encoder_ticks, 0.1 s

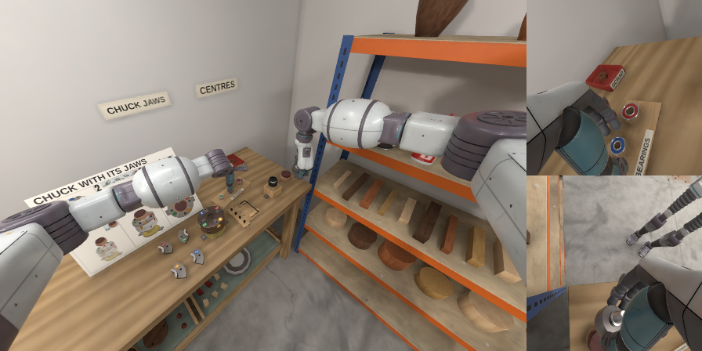R joints 105 31 -102 76 98 -78 -146, 824 -147 131, 55 15 -82, -82 -9 -57, 42, tips 20 26 153, 34 88 155, 9 88 155. L joints 73 42 -72 97 34 -73 69, 780 183 41, 0 -1 -100, -98 -20 1, 47, tips 21 -24 153, 33 -91 155, 9 -92 154. Torso joints 537. Base. Head 2 40. Camera 154 2 643, 76 2 -65, 3 -100 0
3240,2399,883,2911,3167,1161,388,42,20,26,153,34,88,155,9,88,155,2882,2525,1225,3148,2432,1215,2830,47,21,-24,153,33,-91,155,9,-92,154,537,0,0,2048,2066,2508

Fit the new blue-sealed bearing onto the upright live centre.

3239,2399,883,2911,3167,1161,387,27,22,46,149,32,78,153,9,78,152,2873,2523,1224,3140,2421,1226,2833,47,21,-24,153,33,-91,155,9,-92,155,537,0,0,2048,2066,2507
